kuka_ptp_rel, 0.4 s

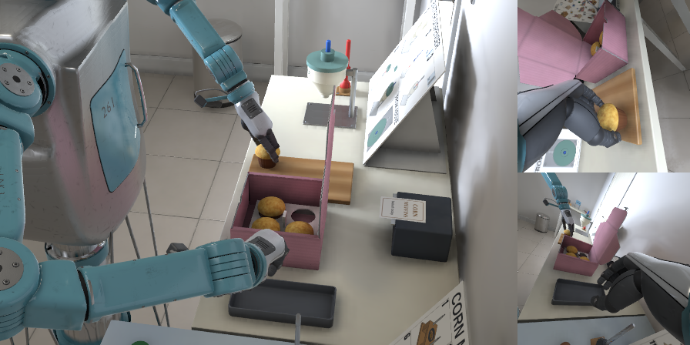R joints 49 70 -64 106 116 -43 -43, 408 -226 990, -9 32 -94, 52 82 23, 25, tips 15 26 125, 21 67 125, 4 67 126. L joints 5 73 -43 122 25 -30 6, 359 304 870, 27 21 -94, -61 79 0, 35, tips 15 -11 124, 15 -80 126, 6 -43 72. Torso joints 391. Base. Camera 518 -1046 1785, -11 81 -58, 99 13 0

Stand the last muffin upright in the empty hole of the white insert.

R: PTP_REL {A1 -0.01, A2 -0.03, A3 0.02, A4 -0.09, A5 0.06, A6 -0.04, A7 -0.08}
R: GRIP(25.5)
L: PTP_REL {A1 4.55, A2 0.83, A3 0.99, A4 5.86, A5 4.51, A6 -7.34, A7 -0.18}
L: GRIP(19.5)
L: SET_thumb({thumb_x 0.5, thumb_y -1.1, thumb_z 0.0})
L: SET_index({index_x 0.0, index_y 2.4, index_z -0.9})
L: SET_middle({middle_x 0.0, middle_y -0.1, middle_z -2.7})
